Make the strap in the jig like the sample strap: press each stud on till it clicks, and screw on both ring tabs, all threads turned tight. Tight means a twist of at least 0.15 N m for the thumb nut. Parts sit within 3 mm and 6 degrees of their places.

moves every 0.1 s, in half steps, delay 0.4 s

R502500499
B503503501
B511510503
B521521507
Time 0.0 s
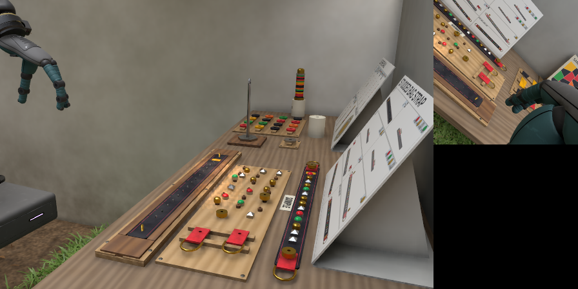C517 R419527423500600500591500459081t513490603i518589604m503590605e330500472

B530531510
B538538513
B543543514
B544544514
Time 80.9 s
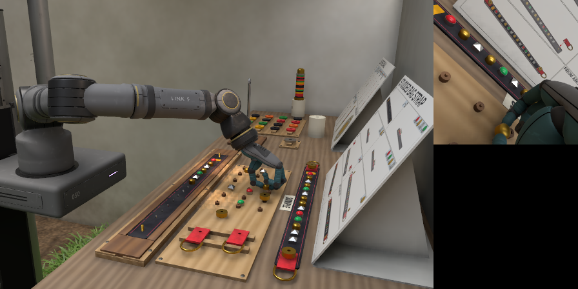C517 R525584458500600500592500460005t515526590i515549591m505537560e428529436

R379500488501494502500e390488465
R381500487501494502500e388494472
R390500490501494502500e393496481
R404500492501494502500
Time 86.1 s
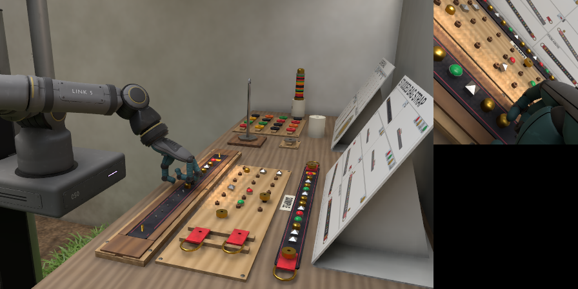C517 R477581457502600500595498468015t514519591i515557588m505537562e383524425

R619492553500522500500i501496495e651490537
R622496556500522500500e648496551
R624498556499524498500e639502563
R624500556499524498500e632510574
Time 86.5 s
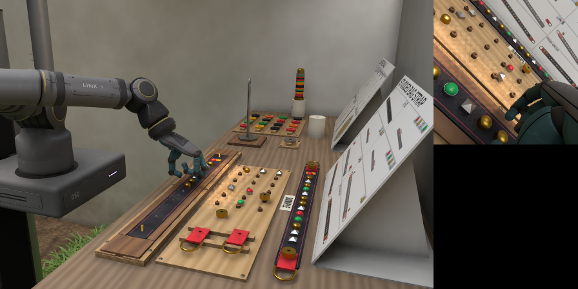C517 R483578460500600501593500464018t514519591i513563597m505537562e391521426

R624500556499524498500e624516585
R624500556499524498500e615522595
R621502554499522498500e605528605
R609506550499520498500e588532604
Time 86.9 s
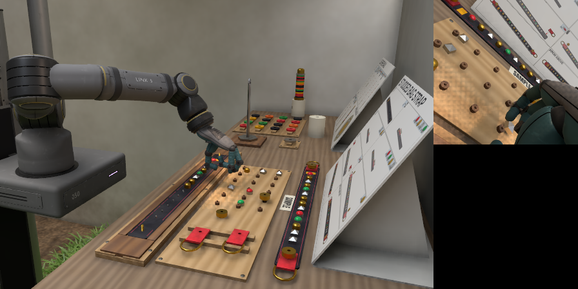C517 R503577469499600501588501452017t514519591i514559592m505537562e416520432

R593514541499518498500e572534600
R561522527e546530569
R532526512
R510520503
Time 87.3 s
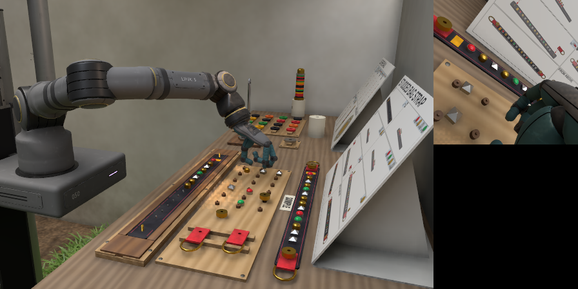C517 R525577478499600501580501440017t515519591i514559592m505537562e437524447

hold
hold
R499500498
hold
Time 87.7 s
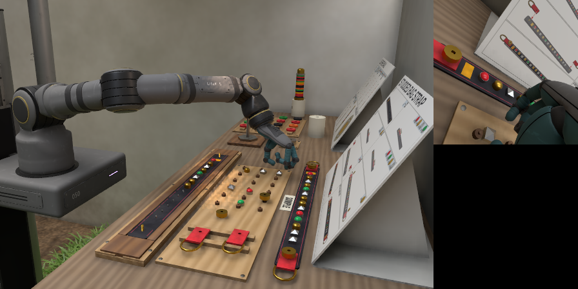C517 R537581483499600500575501434017t515519591i514559592m505537562e447529461

hold
hold
R499498498
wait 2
R499510498t500504500i501495500
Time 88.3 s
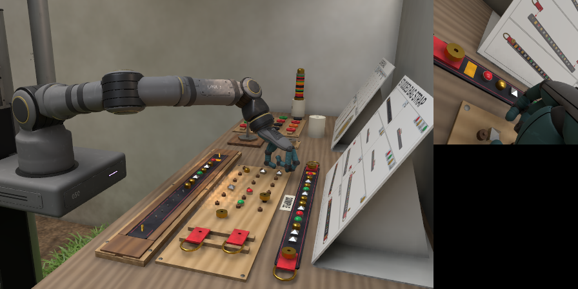C517 R537582483500600500575500434017t515519591i514559592m505537562e447529461

R499522498
R499524498i501495500
R499516498t500503499i500495500
Ri500495500
Rt500502500i500495500
Rt500503500i501495500
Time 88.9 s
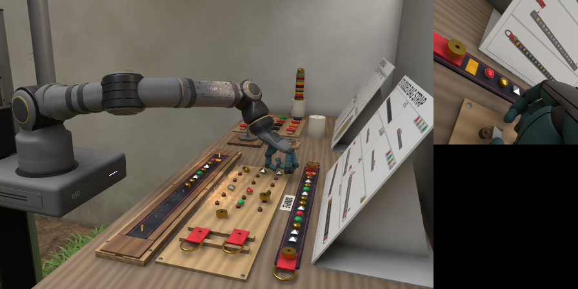C517 R537584483500600500575500434011t515522591i515555592m505537562e447530460

Rt500503500i501495500
R499492498t500500499i500499499
R497482497t500502498i500497498m500500499
R484466491500498500500t501505497i501495496m500500497
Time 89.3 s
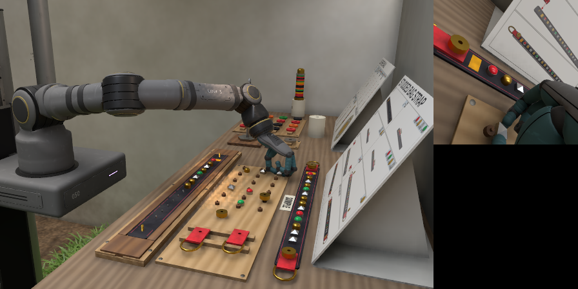C517 R537586483500600500575500434006t515525591i515550592m506537562e447531460

R467456480500494500500
R437462461500488500500t500506498i501494497m500500497e449466427
R415476445500484500500m500500497e428470405
R398490434500480500500e410474396
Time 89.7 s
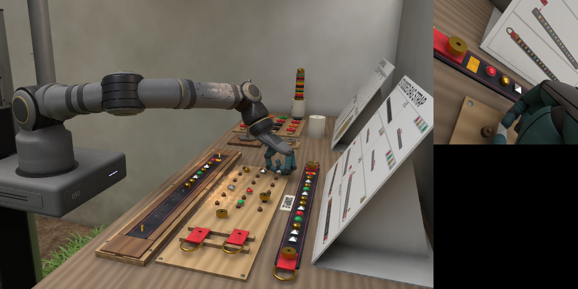C517 R537584483500600500575500434004t515525590i515548592m506537562e447530460

R393498432500480500500m500500497e399478402
R391500433501478502500e390480412
R391500433501478502500e385488422
R391500433501478502500i501493497m500500498
